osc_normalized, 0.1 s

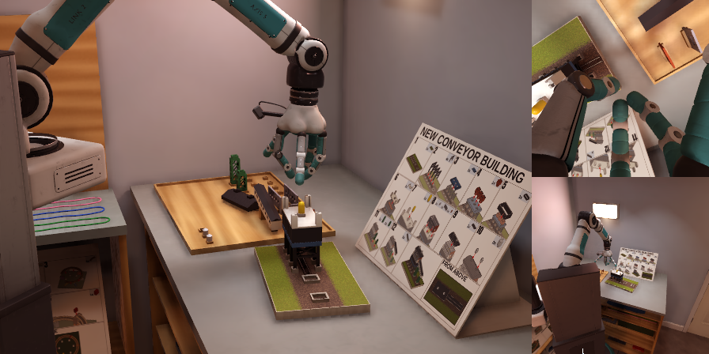R 480 -356 166, -7 5 -100, 74 -66 -9, 14, tips 0 -15 147, 112 -36 130, 9 13 147, -9 12 147, -113 -37 129. Base. Camera -912 -1141 661, 81 50 -30, 52 -85 -2

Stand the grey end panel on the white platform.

[0.041, 0.029, -0.013, 0.019, -0.002, 0.166, 0.83, 0.000, 0.000, 0.000, 0.000, 0.000, 0.000, 0.000, 0.000, 0.000, 0.000, 0.000, 0.000, 0.000, 0.000, 0.000, 0.000, 0.000, 0.000]
